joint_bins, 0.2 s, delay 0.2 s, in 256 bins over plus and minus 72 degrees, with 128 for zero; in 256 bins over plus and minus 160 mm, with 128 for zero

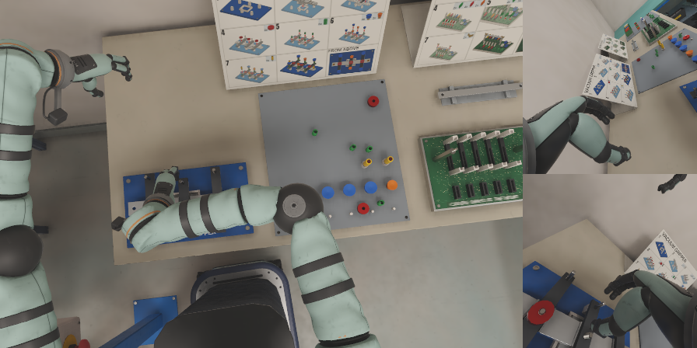R joints 90 15 -84 90 88 -114 150, 463 72 111, 0 0 -100, 96 -29 0, 44, tips 13 11 105, 20 68 106, 5 68 105. L joints 91 31 -43 35 118 -95 -12, 662 124 296, 0 0 -100, -49 87 0, 50, tips 13 -8 105, 20 -71 106, 5 -71 106. Torso joints 299. Base. Camera 308 -125 1042, 17 -2 -99, -15 -99 0

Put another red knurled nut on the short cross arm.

124 142 129 136 122 134 118 140 128 128 128 128 128 128 128 128 128 128 128 128 128 128 128 128 158 128 128 128 128 128 128 128 128 128 128 128 128 128
